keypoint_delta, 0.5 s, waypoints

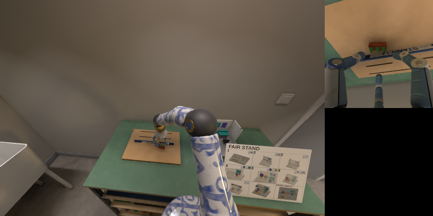R -5 673 522, 5 98 20, -69 -11 72, 73, tips 0 -44 146, 38 22 147, -38 22 147. Base. Camera 1621, 0 58 81, 100 0 0

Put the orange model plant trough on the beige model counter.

R503543498505500500494500501t500500501i500500500m500500500 B500500500
